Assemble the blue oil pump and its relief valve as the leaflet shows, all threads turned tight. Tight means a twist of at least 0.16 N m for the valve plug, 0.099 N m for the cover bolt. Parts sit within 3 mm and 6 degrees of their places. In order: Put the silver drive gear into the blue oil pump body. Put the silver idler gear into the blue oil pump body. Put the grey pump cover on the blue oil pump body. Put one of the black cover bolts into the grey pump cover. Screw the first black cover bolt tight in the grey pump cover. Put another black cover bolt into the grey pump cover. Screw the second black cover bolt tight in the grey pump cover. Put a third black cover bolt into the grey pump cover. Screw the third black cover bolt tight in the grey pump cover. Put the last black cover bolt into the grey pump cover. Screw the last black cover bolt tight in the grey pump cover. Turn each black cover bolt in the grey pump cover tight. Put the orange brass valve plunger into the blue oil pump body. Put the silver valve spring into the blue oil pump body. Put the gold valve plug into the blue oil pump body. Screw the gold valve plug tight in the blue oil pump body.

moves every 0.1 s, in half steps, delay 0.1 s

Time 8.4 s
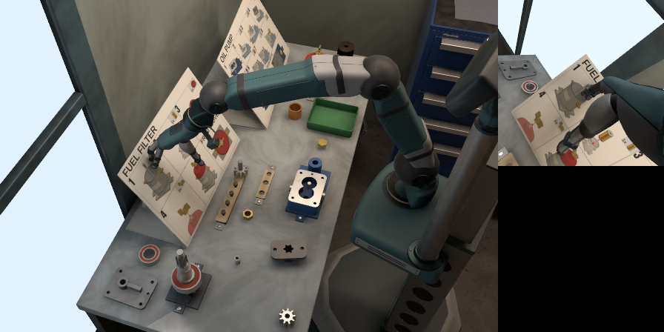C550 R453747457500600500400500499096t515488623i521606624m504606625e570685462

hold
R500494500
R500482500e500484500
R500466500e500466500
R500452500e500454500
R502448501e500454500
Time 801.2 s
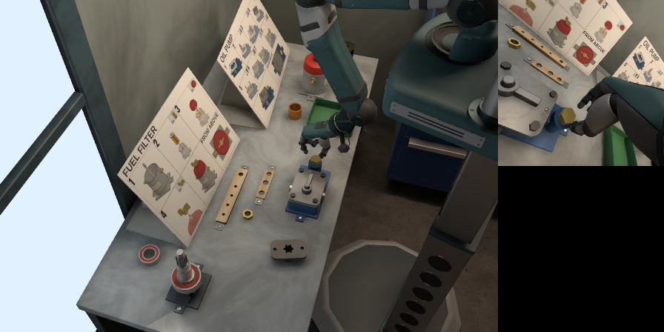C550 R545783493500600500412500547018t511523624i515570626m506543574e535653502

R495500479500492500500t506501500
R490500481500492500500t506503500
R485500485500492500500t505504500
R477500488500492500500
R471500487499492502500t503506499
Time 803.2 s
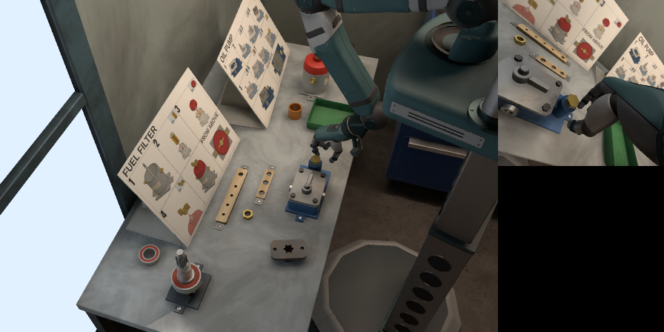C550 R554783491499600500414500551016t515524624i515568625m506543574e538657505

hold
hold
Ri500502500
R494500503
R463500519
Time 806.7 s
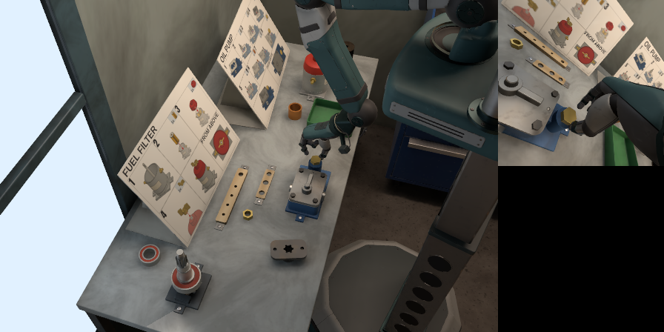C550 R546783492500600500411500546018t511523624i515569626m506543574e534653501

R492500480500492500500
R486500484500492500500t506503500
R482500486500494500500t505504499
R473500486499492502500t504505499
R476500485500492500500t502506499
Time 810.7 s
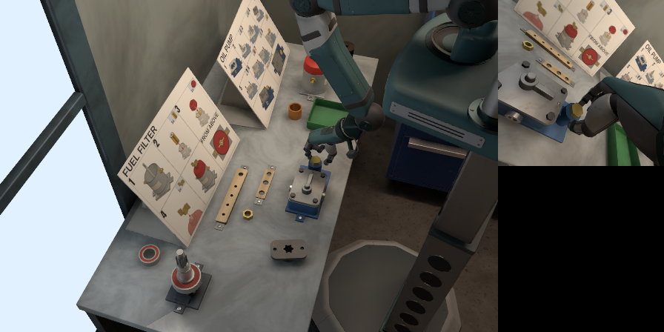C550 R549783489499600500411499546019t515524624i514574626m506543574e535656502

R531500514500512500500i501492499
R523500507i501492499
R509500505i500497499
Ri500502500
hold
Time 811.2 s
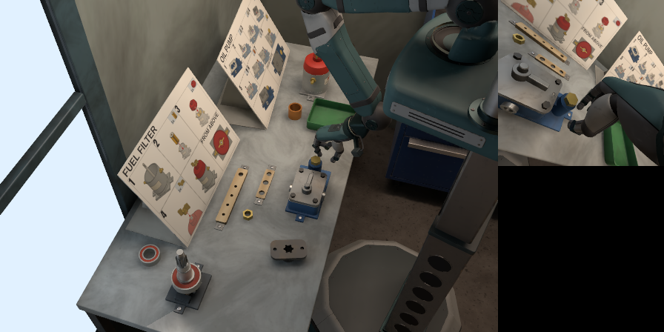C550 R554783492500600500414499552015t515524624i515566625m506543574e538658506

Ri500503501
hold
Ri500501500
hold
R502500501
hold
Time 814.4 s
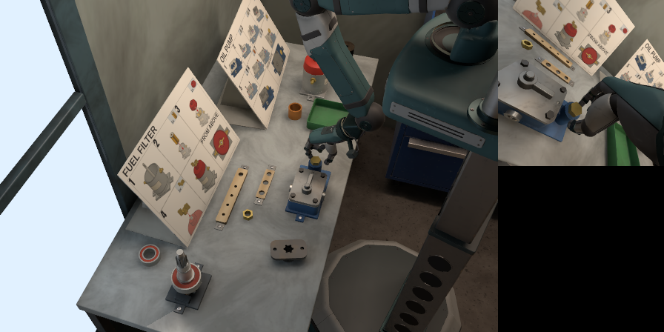C550 R550783490500600500412500547019t515524624i514574626m506543574e536656503

R509500522500510500500
R459500535500504500500i501493499
R441500528501496498500i501500500
R467500499501492498500i500503501
R496498478500490500500
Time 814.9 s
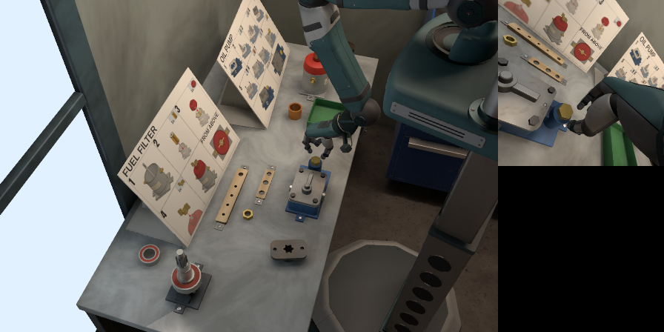C550 R545783495500600500413500550016t515524624i515567625m506543574e536653504

R505498473500492500500
R501500476500492500500t504500500
R495502479500492500500t505501500
R489500483500492500500t505502500
R485500485500494500500t505503500
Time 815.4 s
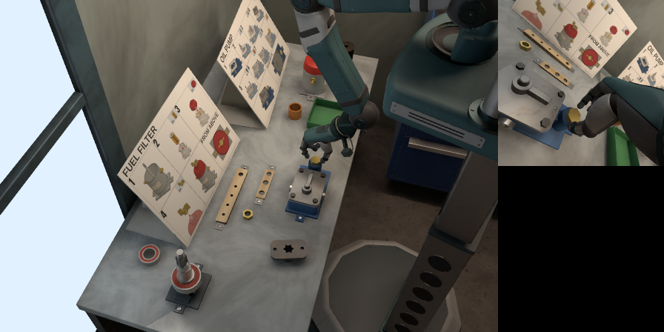C550 R545783489500600500410500543020t513521624i515570626m506543574e533653499

R478500486499492502500t504504500
R471500487499492502500t503505500
R493500478500492500500
R540500467500494500500t500506499
R559500472500498500500t498503499
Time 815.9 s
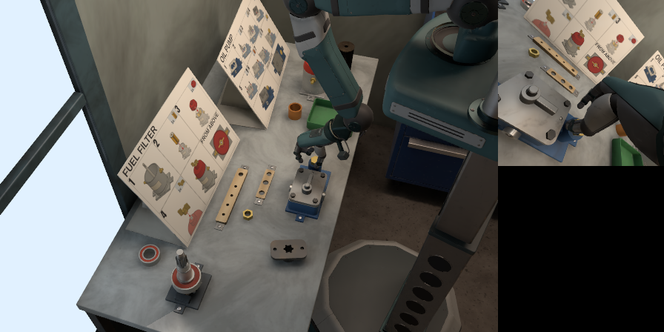C550 R542783485500600500407500536017t518524625i515570626m506543574e531654493

R536500500500506500500t497499500
R506500523500510500500
R494500529500510500500
R500500527500510500500
R509500525500510500500i499497499
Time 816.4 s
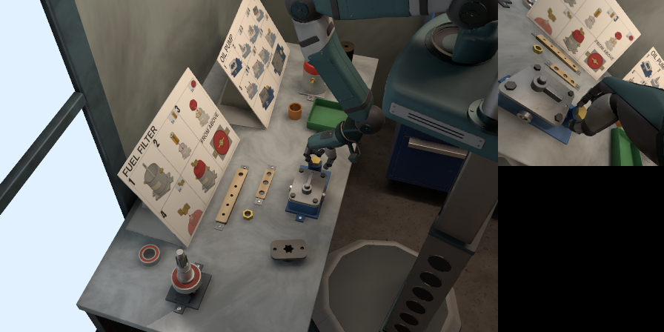C550 R548783486500600500409500541018t515524625i516573626m506543574e533656498

R515500519500510500500
R519500515500510500500i500494499
R525500513500510500500i500493499
R533500515501512498500i500491498
R509500522500510500500i501491498
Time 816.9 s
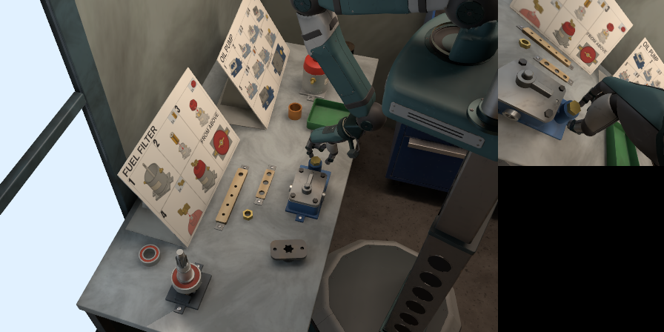C550 R552783490500600500413500549019t515524625i514572626m506543574e537657504

R457500534500504500500
R439500527500496500500i500500501
R464500500501492498500i500503501
R496498478500490500500i500503501
R507498474500492500500
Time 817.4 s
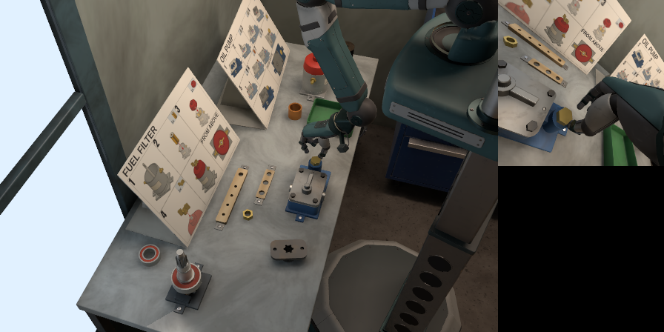C550 R545783494500600500412500548017t513523625i515568625m506543574e535653503

R501500476500492500500
R493502478500492500500t505501500
R489500483500492500500t505503499
R484500487500494500500
R480500487500492500500
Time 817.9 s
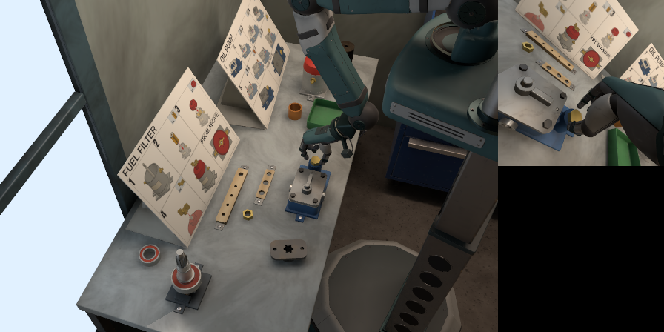C550 R545783489500600501409500542020t515521625i515569625m506543574e533654499

R471500487500492500500t502506499
R491500478500492500500t501508499
R541500465500494500500t499506499
R561498473500498500500t498502500
R536498500500506500500t498498501
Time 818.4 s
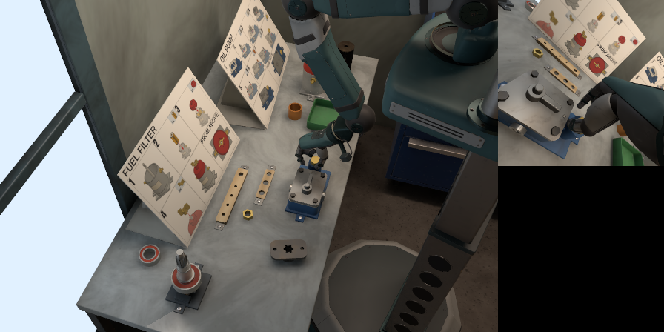C550 R547783483501600500407500536014t517526624i515569625m506543574e531656493

R506500523500510500500
R495502527500510500500
R501502525500510500500
R509500525500510500500
R517500524500512500500
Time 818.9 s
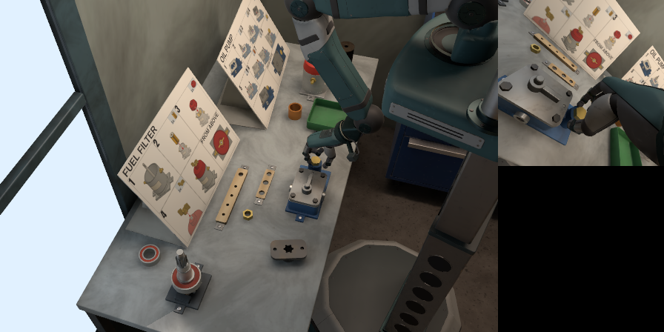C550 R548783487500600500409500542019t516524625i516574626m506543574e534656499

R520500517500510500500i498494499
R525500513500510500500i499493499
R531500514501512498500
R528500512500510500500i501492499
R514500507500506500500
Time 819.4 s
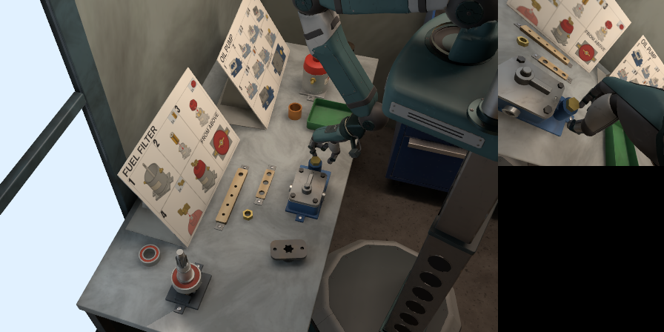C550 R554783491500600500414500551017t516524625i514569625m506543574e538658506

Ri500501500
hold
hold
R491500504t499496500i500505500
R482500509
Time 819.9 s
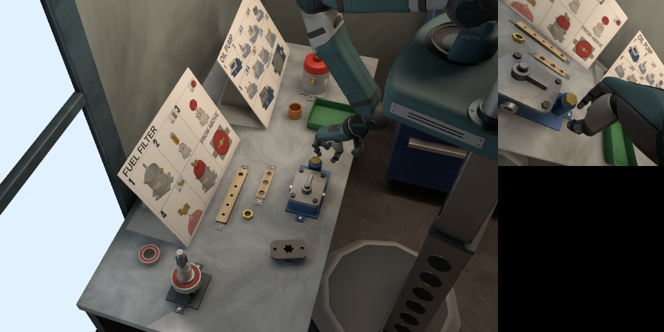C550 R554783492500600500415500552017t516524625i515569625m506543574e538658506

R475500509500498500500
R475500505t500499500
R480502494498496499500
R486502484497492501500
R486500479499492502500
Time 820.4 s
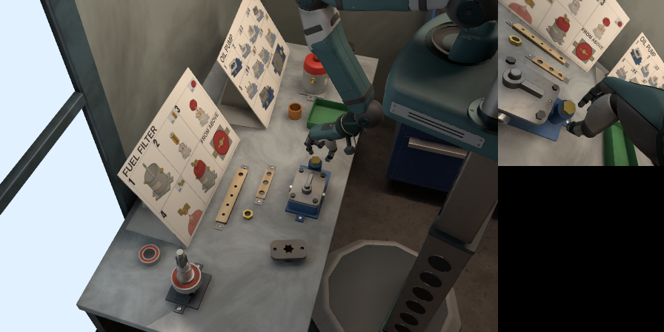C550 R549784492500600499413500550023t515520625i515573625m506543574e536655503

R488500480499492502500
R493500487
hold
hold
hold
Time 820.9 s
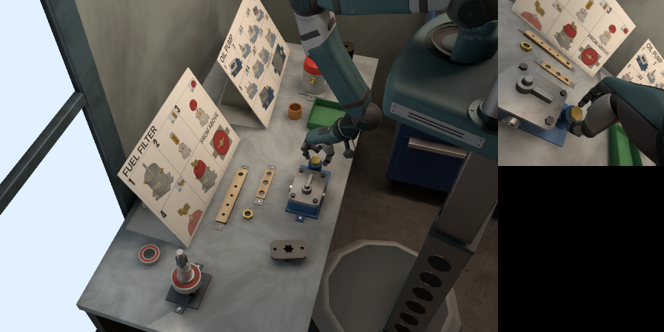C550 R547784489499600499411500546023t515520625i515573625m506543574e534655500

Rt500506500i500495500
hold
Rt500506500i500495500
Rt500505500i500495500
Rt500505500i500495500
Rt500505500i501500500
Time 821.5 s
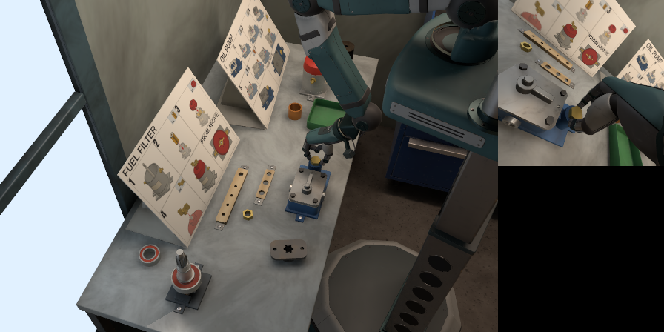C550 R547784489499600499411500546013t515527625i515568625m506543574e534655500

Rt500507498i501492498
Rt502521492i503477492m500500498
Rt504534484i506465484m500500497
Rt504537482i507463482m500500497
Ri507463482m500500497
Rm500500497
Rm500500497
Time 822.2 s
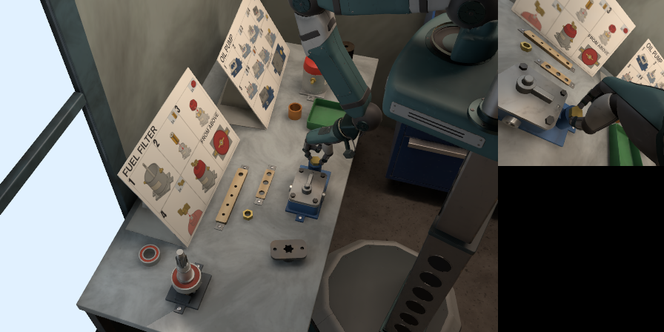C550 R547784489499600499411500546008t516531624i516566625m507543570e534655500

Rm500500497
hold
R500500500497504501500m500500497
R502500501491514504500
R501500503486524509500
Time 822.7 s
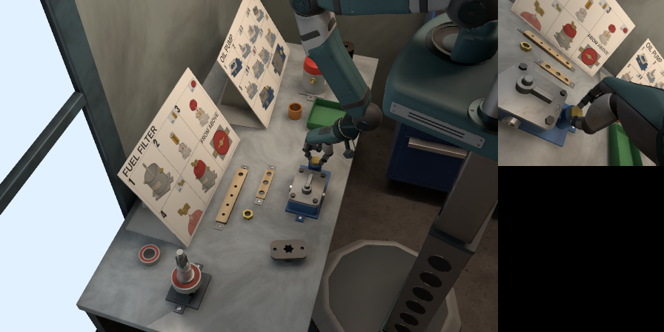C550 R547784489498600498412500548008t515531624i516566625m507543565e534655500

R503500504483530511500t505536483m500501498
R503500504482532513500
R504500505484532514500
R504500505483532516500
R507500504484532519500t510536483m500501500
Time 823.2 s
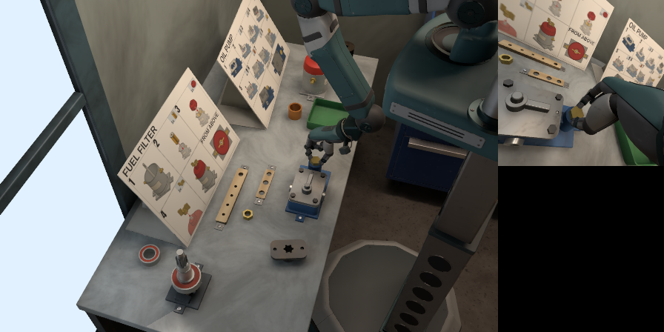C550 R547784489485598485428500569008t511531624i517566625m507544563e536659502

R507502504484532519500
R507502504484532521500t513536483
R507502504486530522500
R509502505487530525500
R507502504488526523500
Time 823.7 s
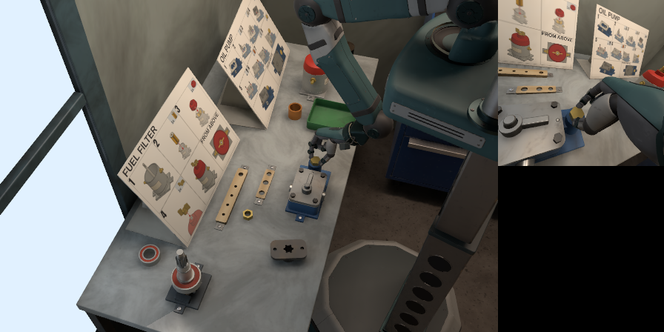C550 R547784489464591479449500586009t509532623i517566625m507545563e540667503

R508504502489522521500t515536483
R507504504492516516500
hold
Rt517535483i505462481
hold
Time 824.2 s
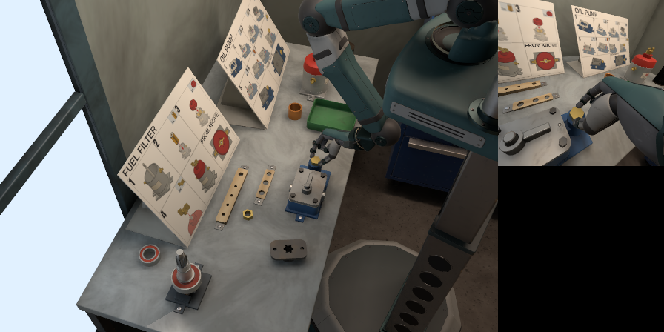C550 R548783489450584478460501592008t508533623i518567626m507545563e541671503

Rt518535483
R500500500500500500500
Rt519535483
hold
hold
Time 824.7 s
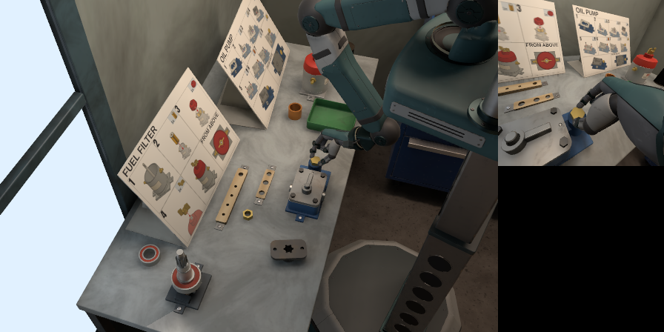C550 R547783489451584477460501592008t509532623i516567626m507545563e541670502

Rt520535482i507463482
Rt514526490i503472489
Rt504508498i501491498
Rt498499499i501501500
Rt499497500i502503500
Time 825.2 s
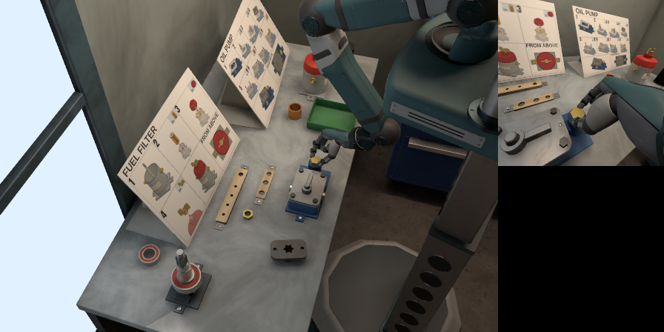C550 R547783489450584478460501592010t510531623i515568626m507545563e541671502

Rt500494500i501505500m500500501
Rt503479501i500517500m500499505
Rt505480501i500517500m500498507
Rt504486500i499509499m500498508
Rt503495500m500500506
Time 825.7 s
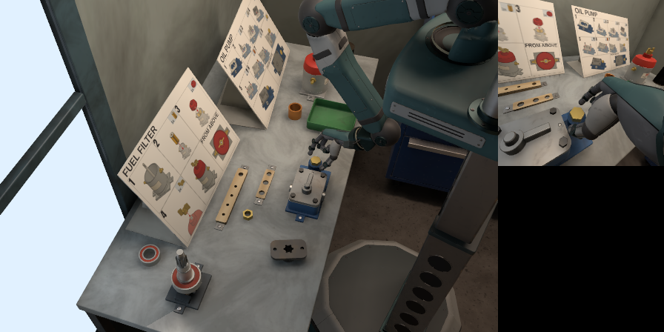C550 R547783489450584478460501592038t513511624i516585626m507543569e541671503

hold
Ri500499500
Rm500500501
hold
Rt500501500
R500496500
R502480501502500501500
